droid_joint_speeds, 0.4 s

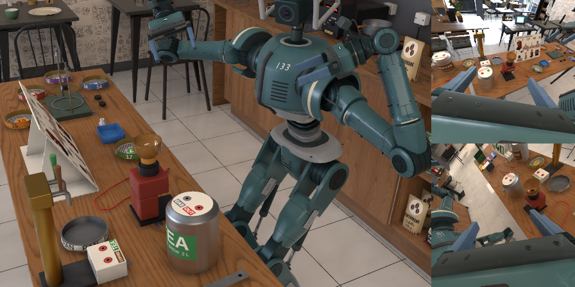R joints 81 46 -32 108 -65 89 13, 401 -120 447, 13 78 -62, 86 -39 -32, 110. L joints 11 77 68 130 -61 93 13, 266 314 498, 77 -48 -42, -56 -82 -10, 110. Torso joints 388. Base. Camera 1030 1194 934, -45 -75 -49, -86 50 1

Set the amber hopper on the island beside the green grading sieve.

[0.00, 0.00, 0.00, 0.00, 0.00, 0.00, 0.00, 0.00, 0.00, 0.00, 0.00, 0.00, 0.00, 0.00, 0.00, 0.00, 0.000, 0.047, 0.091, -0.051]
